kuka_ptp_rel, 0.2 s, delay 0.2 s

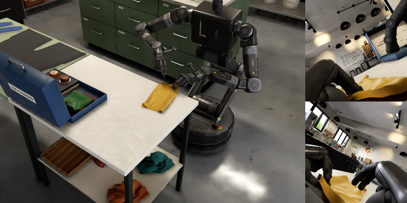R joints 44 56 -56 125 -4 -22 72, 502 -82 45, 50 53 -68, 60 35 72, 56, tips 15 11 124, 24 82 125, 6 82 125, -10 40 66, -21 39 59. L joints 36 30 -55 117 -34 -47 78, 547 27 16, 71 -33 -62, -64 7 -77, 1, tips 15 -36 126, 24 -50 126, 6 -53 126, -10 -40 66, -21 -39 60. Torso joints 179. Base. Camera 1829 758 1044, -65 -45 -61, -59 81 3

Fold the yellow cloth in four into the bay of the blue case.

R: GRIP(55.8)
L: PTP_REL {A1 -0.32, A2 0.09, A3 0.02, A4 0.19, A5 -0.27, A6 0.01, A7 0.08}
L: SET_thumb({thumb_x 1.6, thumb_y -9.4, thumb_z -2.6})
L: SET_index({index_x -1.0, index_y 4.8, index_z -2.2})
L: SET_middle({middle_x -0.7, middle_y -0.6, middle_z -2.2})
L: SET_ring({ring_x 0.0, ring_y 0.0, ring_z -1.0})
L: SET_little({little_x -0.2, little_y 0.0, little_z -1.1})
